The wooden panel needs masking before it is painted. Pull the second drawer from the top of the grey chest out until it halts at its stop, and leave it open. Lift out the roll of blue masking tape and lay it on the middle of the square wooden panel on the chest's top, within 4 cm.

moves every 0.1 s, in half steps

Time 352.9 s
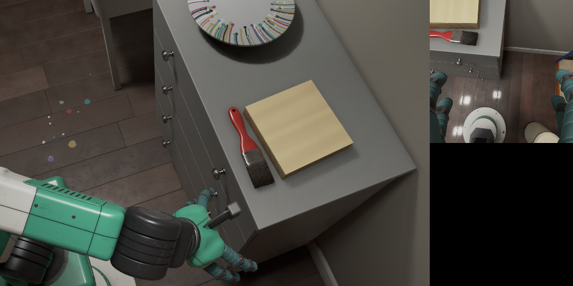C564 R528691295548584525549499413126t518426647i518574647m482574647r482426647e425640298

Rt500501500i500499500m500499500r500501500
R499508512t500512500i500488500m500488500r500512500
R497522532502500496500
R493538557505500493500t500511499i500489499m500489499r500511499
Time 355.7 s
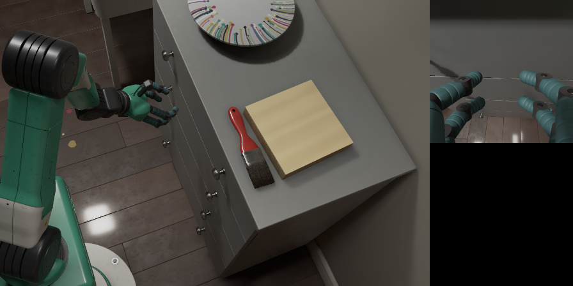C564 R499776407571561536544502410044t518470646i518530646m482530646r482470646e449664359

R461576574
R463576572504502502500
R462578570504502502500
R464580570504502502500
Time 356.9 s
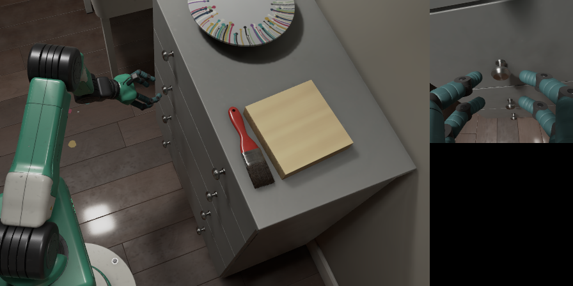C564 R487823444572558538537513408044t518470646i518530646m482530646r482470646e439716392

R508512503
R502502502
hold
hold
R513510507
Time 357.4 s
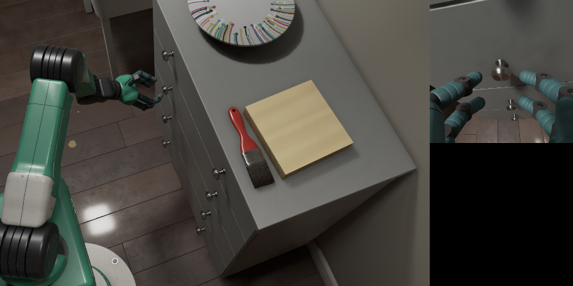C564 R488823445572558538537514408044t518470646i518530646m482530646r482470646e440717392

R528522515
R538530521
R540530520t500505500i500495500m500495500r500505500
R534524515
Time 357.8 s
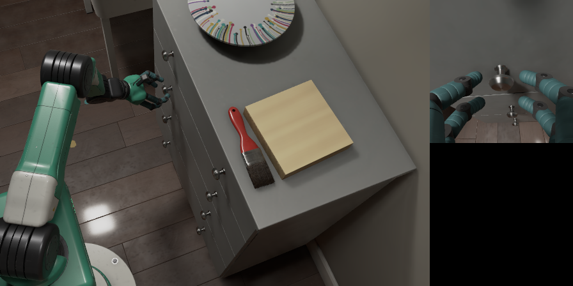C564 R495829448572558538537514408042t518471646i518529646m482529646r482471646e445724392

R525518512t500501500i500499500m500499500r500501500
R513508507t500508498i500488497m500488497r500512497
Rt500501500i500498500m500498500r500502500
Rt500514496i500480494m500480494r500520494
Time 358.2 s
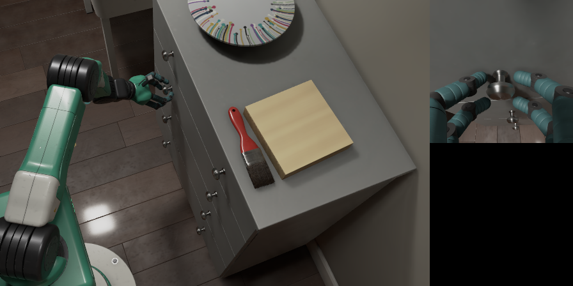C564 R498831450572558538537514408028t518477645i518521645m482521645r482479645e447727393

R504500502t500526489i500466483m500466483r500534483
Rt500534483i500457473m500457473r500543473
Rt500526486i500466478m500467478r500535477
R491498495t500526487i500466479m500468479r500531479
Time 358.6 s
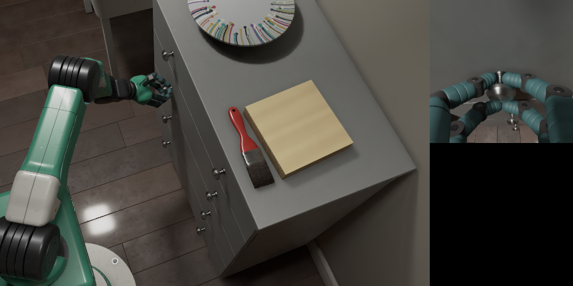C564 R498832450572558538538513408005t519488642i518509641m482506641r482494641e448728393

R477498488t500525487m500470480r500530480
R452498478i500465477
R420498465t499526485m500469478r500531478
R395498456
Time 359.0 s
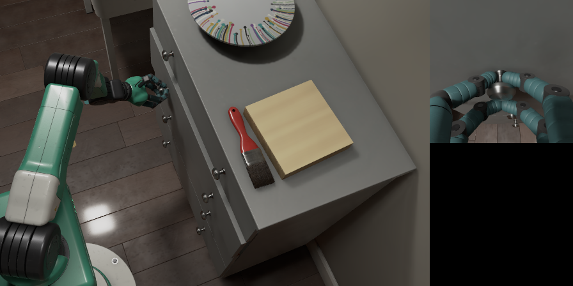C564 R493831448572558538538514408005t519488643i518509643m482505641r482495641e444726393

R385498451
R385498453
R385498453
R385498453
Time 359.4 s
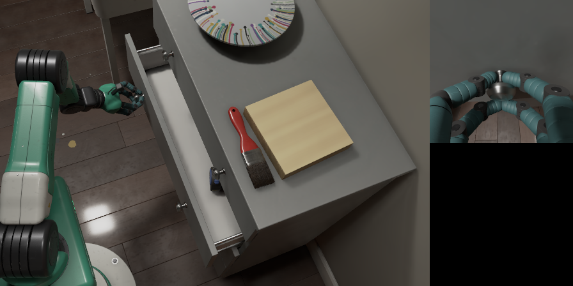C564 R472831440572558538538513408005t519488643i518509643m482506642r482495641e428723393

R387498452
R387498452
R387498452
R385498453
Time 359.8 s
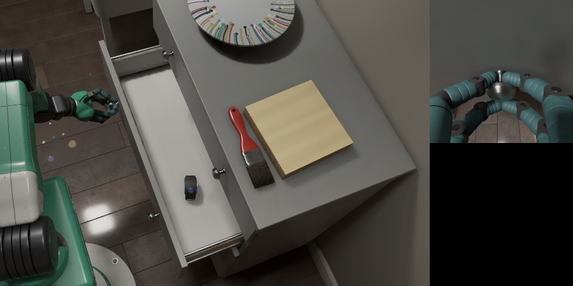C564 R452831432572558538538513408005t519488643i518509643m482506642r482495641e411721390

R387498452
R391498454
R393498456
R408498460
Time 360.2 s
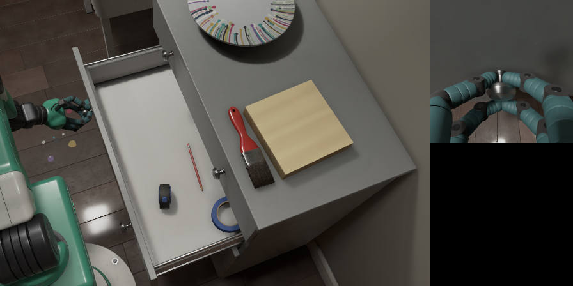C564 R433831424572558538538513408005t519488643i518509643m482506642r482495641e394721385

R425498469
R443498475
R454498480
R458498482
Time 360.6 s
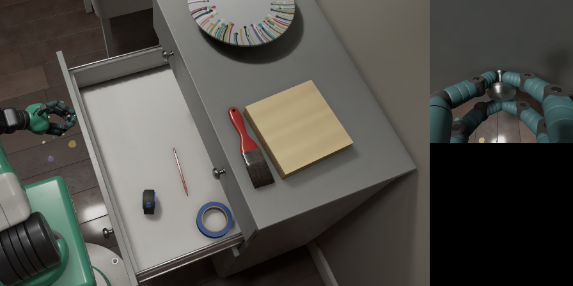C564 R422831419572558538538513408005t519488643i518509643m482506642r482495641e385721381

R458498482
R464498483
R475498488
hold
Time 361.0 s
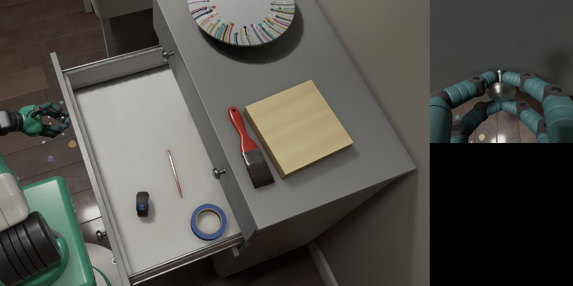C564 R418831418572558538538513408005t519488643i518509643m482505642r482495642e382721379

hold
R487500493t500514494i500481490m500483491r500517491
R492500497t500499500i500499500m500499500r500501500
R494500497t500498500i500502500m500502500r500498500
Rt500496500i500503500m500503500r500496500
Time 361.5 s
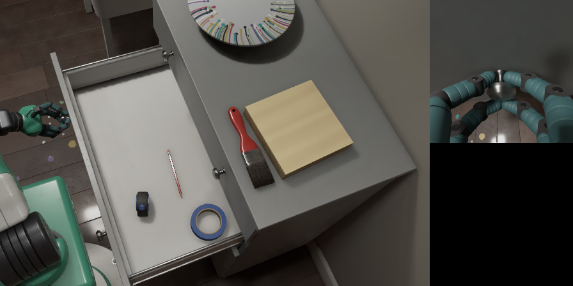C564 R418831418572558538538513408009t520486643i518511644m482507643r482493643e382721379

Rt499488501i500512500m500515501r500485501
Rt499480503i500519502m500524503r500476503
Rt498479503i500521502m500524503r500473503
Rt499491502m500513503r500486503
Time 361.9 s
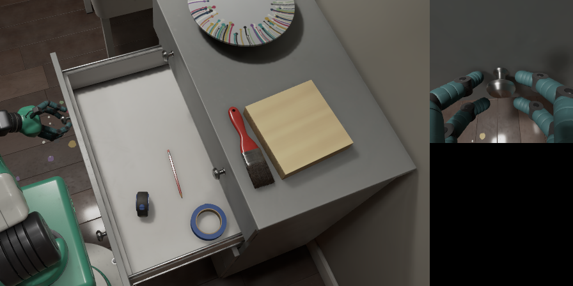C564 R418831418572558538537514408043t519468646i518528646m482527645r482473645e382721379

Rt500501501i500504501r500496502
Rm500499501r500502501
Ri500497500m500499500
R498498498
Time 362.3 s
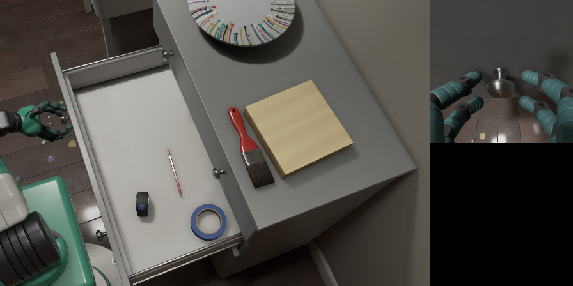C564 R418831417572558538537514408047t519469647i518532647m482531647r482469647e382721379

R489480493498500502500
R480458484
R481434468496502500500
R488420457494504501500
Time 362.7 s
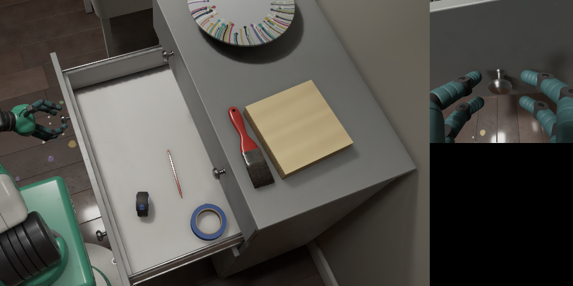C564 R415824414572559537537513408046t519469647i518531646m482531647r482469647e380713375

R505410449492504501500
R523410446492504501500t500501500r500501500
R539416446494506501500t500508498i500490498m500490498r500511498
R553422447494508501500t500503500i500497500m500497500r500503500
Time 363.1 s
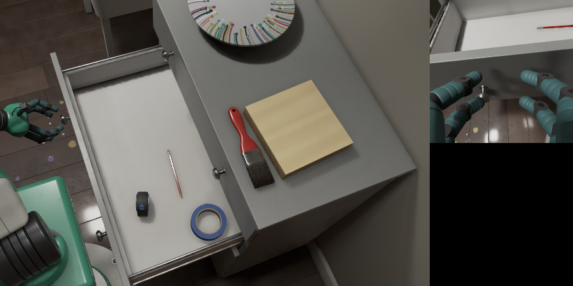C564 R418805403572562532534509407043t519471646i518530646m482529646r482471647e383693368

R566434450492508501500t500510498i500487497m500486497r500514497
R576444451492506501500t500498501i500502501m500502501r500497501
R588458454494508499500
R594472457494508499500
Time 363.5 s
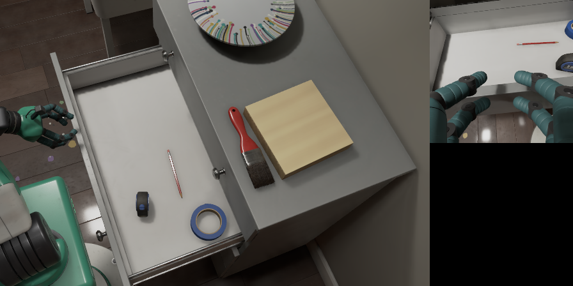C564 R434793392573563526530504405035t519474646i518525646m482525646r482475646e394679365

R599488461492508499500
R601500460492508499500
R603510462494510499500m500501500
R601518466494508499500
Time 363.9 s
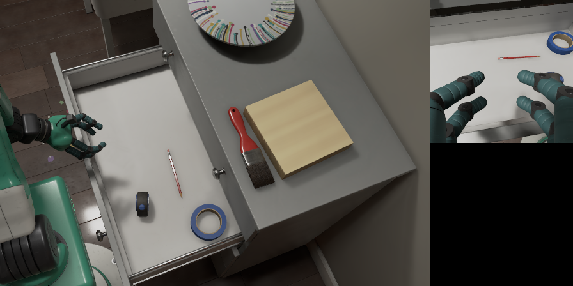C564 R455793384574564518524499403039t519472647i518528646m482527647r482472647e409677369

R601522466494508499500
R599524467494508499500
R599528465494508499500
R597530465496506498500
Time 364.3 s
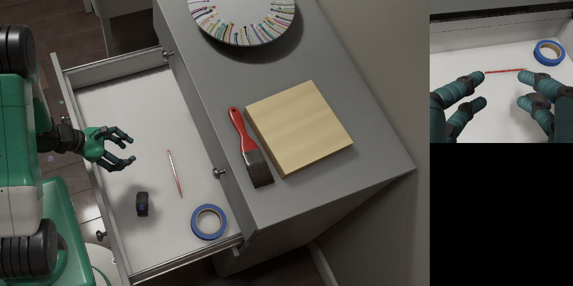C564 R476798376576565511519495402039t519472647i518528646m482528647r482472647e428682377

R597532463496504500500
R597532461496504500500
R595534459
R592534457
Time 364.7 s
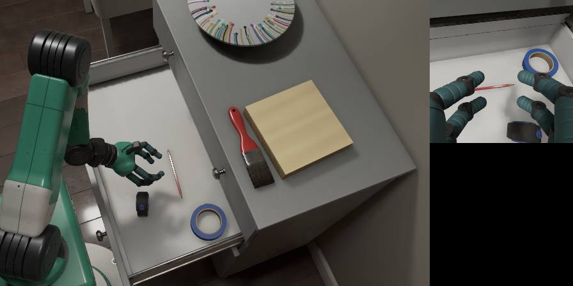C564 R496805368576565507516492402039t519472647i518528646m482528647r482472647e452690380

R592536451
R590536449500498500500
R587538446502494502500
R583542446506492501500
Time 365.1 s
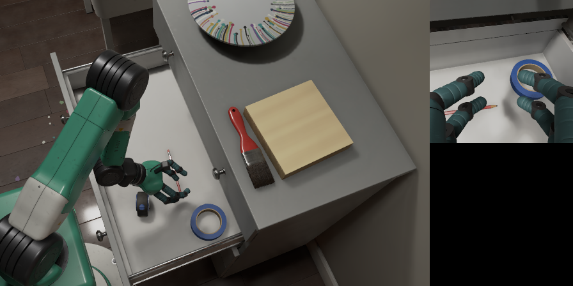C564 R515812358575565508517492402039t519472647i518528646m482528647r482472647e480699373

R574548451508490501500
R561548464510490501500
R540542480508490501500
R523532492506492501500
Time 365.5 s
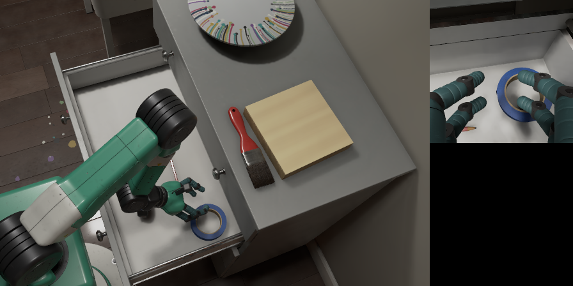C564 R528822350574566517524499403039t519472647i518528646m482528647r482472647e503711359

hold
R502506500
R500500502
hold
